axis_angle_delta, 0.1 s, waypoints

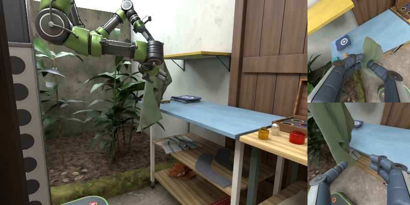R 455 -125 1011, 69 48 -54, 57 -82 0, 51, tips 0 -35 145, 12 34 146, -12 34 147. L 549 98 1231, 69 -3 -72, -41 -84 -36, 1, tips 0 22 143, 12 4 145, -12 3 145. Base. Camera -25 -926 1073, 49 85 -18, 87 -50 0

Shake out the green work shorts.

right position: 0.2 -1.5 0.4; rotation: 0.44 -0.62 0.65 2.6; gripper: 5.2; thumb: 0.0 0.0 0.0; index: 0.0 0.0 0.0; middle: 0.0 0.0 0.0
left position: -0.1 0.2 -1.1; rotation: 0.48 -0.48 -0.74 19.7; gripper: 0.0; thumb: 0.0 -1.8 -0.8; index: 0.0 1.5 -0.9; middle: 0.0 1.6 -0.9
base: 0.0 0.0 0.0
